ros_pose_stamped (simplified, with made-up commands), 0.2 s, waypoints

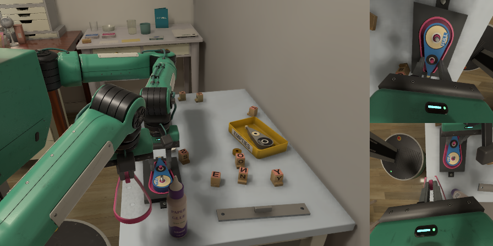R 482 -53 142, -18 28 -94, 86 51 -1, 10. L 499 118 33, 0 0 -100, -92 -38 0, 35. Base. Camera 734 -500 560, -21 84 -51, 97 24 -2
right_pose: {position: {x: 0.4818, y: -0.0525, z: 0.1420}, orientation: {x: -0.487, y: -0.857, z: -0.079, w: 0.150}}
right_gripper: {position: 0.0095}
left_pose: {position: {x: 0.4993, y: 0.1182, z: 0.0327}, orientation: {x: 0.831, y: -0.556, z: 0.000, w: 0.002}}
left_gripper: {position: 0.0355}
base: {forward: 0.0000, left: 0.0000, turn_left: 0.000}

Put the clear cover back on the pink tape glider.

right_pose: {position: {x: 0.4819, y: -0.0525, z: 0.1421}, orientation: {x: -0.487, y: -0.857, z: -0.079, w: 0.149}}
right_gripper: {position: 0.0078}
left_pose: {position: {x: 0.4993, y: 0.1178, z: 0.0319}, orientation: {x: 0.833, y: -0.553, z: 0.000, w: 0.002}}
left_gripper: {position: 0.0485}
base: {forward: 0.0000, left: 0.0001, turn_left: 0.000}
